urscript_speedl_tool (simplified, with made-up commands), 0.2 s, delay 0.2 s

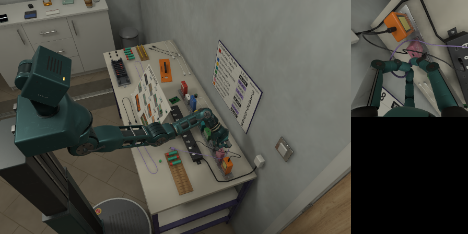R 267 1151 760, 28 96 3, -72 19 67, 3, tips 0 -7 136, 10 6 155, -9 5 137. Base. Camera 1298, 1 77 64, 100 -1 0

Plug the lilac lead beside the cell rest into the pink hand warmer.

speedl(in_tool([-0.001, -0.001, -0.005, 0.00, 0.00, 0.00]), a=5)
rq_move(255)
set_thumb([0.000, 0.000, 0.000])
set_index([0.000, 0.000, 0.000])
set_middle([0.000, 0.000, 0.000])
set_base([0.000, 0.000, 0.00])
